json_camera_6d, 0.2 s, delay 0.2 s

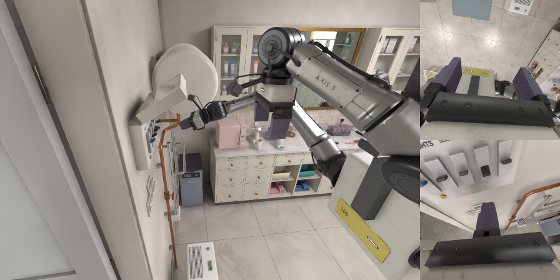R -126 -69 908, -91 33 27, 6 -53 84, 0. L 146 -39 484, -1 88 47, -12 -47 87, 94. Base. Camera 1903, 1 -88 -47
{"right": {"position": [-0.126, -0.069, 0.908], "rotation": [-0.419, -0.780, -0.465, 0.059, -0.534, 0.843], "gripper": 0.000}, "left": {"position": [0.146, -0.039, 0.484], "rotation": [-0.993, 0.050, -0.105, -0.117, -0.470, 0.875], "gripper": 0.094}, "base": [0.000, 0.000, 0.000]}

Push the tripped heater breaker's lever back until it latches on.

{"right": {"position": [-0.145, -0.060, 0.913], "rotation": [-0.416, -0.779, -0.469, 0.050, -0.535, 0.844], "gripper": 0.000}, "left": {"position": [0.146, -0.039, 0.484], "rotation": [-0.993, 0.051, -0.105, -0.117, -0.470, 0.875], "gripper": 0.094}, "base": [0.000, 0.000, 0.000]}
